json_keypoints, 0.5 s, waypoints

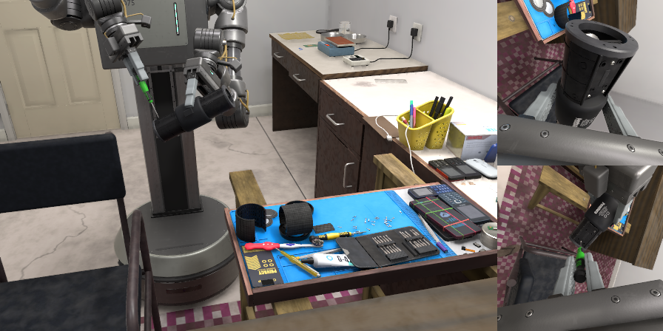R 492 -34 306, 44 35 -83, 67 49 56, 16. L 570 98 235, 72 -25 -65, 50 -46 74, 69. Camera 1620 47 611, -88 15 -46, 18 98 -3
{"right": {"points": [439.5, -75.6, 405.8, 479.8, -42.7, 296.2, 503.7, -25.2, 316.0]}, "left": {"points": [483.8, 128.2, 312.1, 592.5, 77.6, 267.5, 548.1, 118.4, 201.9]}}

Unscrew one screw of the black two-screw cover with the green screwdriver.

{"right": {"points": [438.2, -75.0, 404.0, 486.1, -27.8, 304.2, 502.1, -38.9, 308.6]}, "left": {"points": [483.2, 128.3, 313.0, 587.4, 81.9, 261.7, 552.4, 114.0, 209.8]}}
